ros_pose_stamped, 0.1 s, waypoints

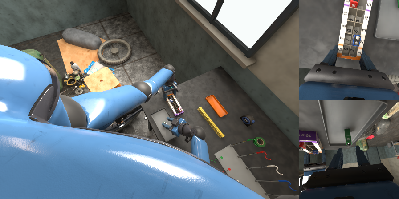R 344 17 79, 21 70 -68, -96 28 -1, 40. L 553 60 23, -24 -25 -94, -72 69 0, 64. Base. Camera 87 24 886, 40 17 -90, 38 -92 0
right_pose: {position: {x: 0.3445, y: 0.0167, z: 0.0787}, orientation: {x: -0.554, y: 0.731, z: 0.236, w: 0.321}}
right_gripper: {position: 0.0403}
left_pose: {position: {x: 0.5529, y: 0.0600, z: 0.0228}, orientation: {x: 0.385, y: -0.906, z: 0.068, w: 0.161}}
left_gripper: {position: 0.0643}
base: {forward: 0.0000, left: 0.0000, turn_left: 0.000}

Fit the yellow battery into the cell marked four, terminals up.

right_pose: {position: {x: 0.3438, y: -0.0696, z: 0.0773}, orientation: {x: -0.730, y: 0.607, z: 0.206, w: 0.239}}
right_gripper: {position: 0.0418}
left_pose: {position: {x: 0.5526, y: 0.0600, z: 0.0233}, orientation: {x: 0.385, y: -0.906, z: 0.068, w: 0.159}}
left_gripper: {position: 0.0620}
base: {forward: 0.0002, left: 0.0001, turn_left: 0.000}
